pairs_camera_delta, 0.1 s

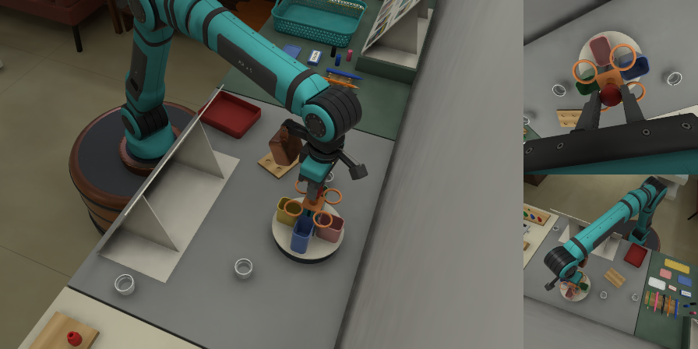R 120 32 930, -3 63 78, -53 65 -54, 31. Base. Camera 932, 3 -63 -78

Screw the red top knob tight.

position x=+0 y=+0 z=+0 rotation rx=+0.1 ry=-0.3 rz=-0.4 grip=+10 | base forward=+0 left=+0 turn_left=+0.0
